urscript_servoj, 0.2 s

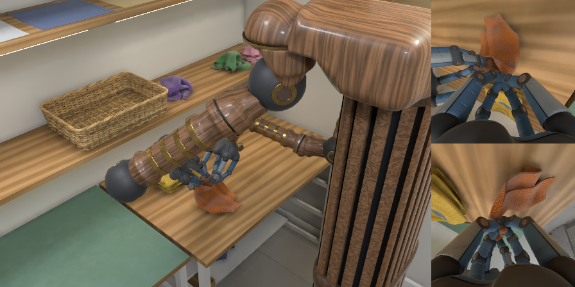R joints -44 2 36 96 28 -88 -127, 568 -25 118, 8 50 -86, -74 61 29, 2, tips 0 -6 178, 10 4 178, -6 15 178, -21 -1 173. L joints 52 58 -116 97 66 -47 6, 585 63 141, 7 -46 -89, -68 63 -38, 2, tips 0 8 179, 14 -2 179, -1 -13 177, -7 -3 180. Torso joints 581. Base. Camera -407 936 1196, 59 -59 -55, -72 -69 -3
servoj([-0.7683, 0.0307, 0.6262, 1.6715, 0.4892, -1.5274, -2.2249]) # right
rq_move(253) # right
set_thumb([0.000, -0.006, 0.178]) # right
set_index([0.010, 0.004, 0.178]) # right
set_middle([-0.006, 0.015, 0.178]) # right
set_ring([-0.021, -0.001, 0.173]) # right
servoj([0.9023, 1.0038, -2.0322, 1.6984, 1.1482, -0.8228, 0.1088]) # left
rq_move(253) # left
set_thumb([0.000, 0.008, 0.179]) # left
set_index([0.014, -0.002, 0.179]) # left
set_middle([-0.001, -0.013, 0.177]) # left
set_ring([-0.007, -0.003, 0.180]) # left
set_torso([0.581])
set_base([0.000, 0.000, 0.0000])

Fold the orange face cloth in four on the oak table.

servoj([-0.7385, 0.1011, 0.6452, 1.5831, 0.4559, -1.5456, -2.2716]) # right
rq_move(255) # right
set_thumb([0.000, 0.024, 0.155]) # right
set_index([-0.032, 0.000, 0.142]) # right
set_middle([0.000, -0.027, 0.144]) # right
set_ring([0.007, 0.000, 0.153]) # right
servoj([0.8509, 1.0058, -2.0059, 1.6149, 1.2203, -0.8184, 0.0522]) # left
rq_move(255) # left
set_thumb([0.000, -0.011, 0.166]) # left
set_index([-0.014, 0.000, 0.160]) # left
set_middle([0.000, 0.011, 0.161]) # left
set_ring([0.022, 0.000, 0.158]) # left
set_base([0.000, 0.000, -0.0002])
